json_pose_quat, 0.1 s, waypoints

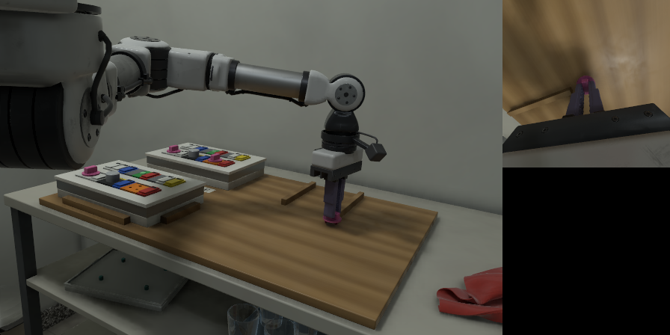R 750 -62 45, 0 0 -100, -100 0 0, 11. Base. Camera 59 -440 339, 73 62 -27, 66 -75 5
{"arm": {"position": [0.750, -0.062, 0.045], "rotation": [0.000, 0.707, -0.707, 0.001], "gripper": 0.011}, "base": [0.000, 0.000, 0.000]}

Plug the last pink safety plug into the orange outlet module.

{"arm": {"position": [0.732, -0.038, 0.096], "rotation": [-0.001, 0.754, -0.656, 0.001], "gripper": 0.000}}
